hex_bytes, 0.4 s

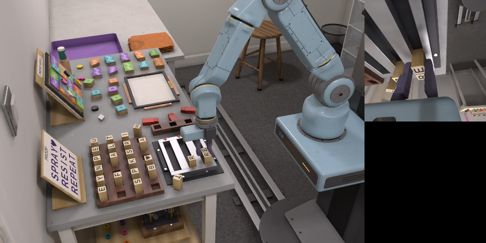R 56 763 916, 4 99 -13, 96 0 28, 23. Base. Camera 794, -2 58 81, 100 3 0

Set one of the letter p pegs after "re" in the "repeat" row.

7FC7FE80C800800800827800800800
